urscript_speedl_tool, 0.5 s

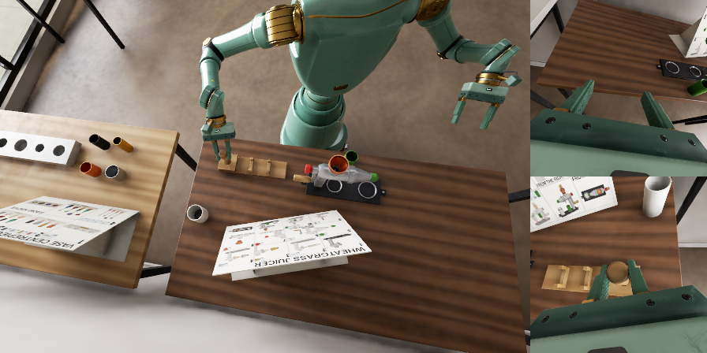R -199 849 338, 7 71 -70, -100 0 -10, 30. L 649 779 415, -20 57 -80, -97 0 25, 81. Base. Camera 949, -5 96 29, 100 5 0

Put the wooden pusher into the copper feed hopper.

speedl(in_tool([0.143, -0.081, -0.103, 0.14, 0.00, -0.13]), a=5) # right
rq_move(207) # right
speedl(in_tool([0.000, 0.000, 0.000, 0.00, 0.00, 0.00]), a=5) # left
rq_move(68) # left
set_base([0.000, 0.000, 0.000])
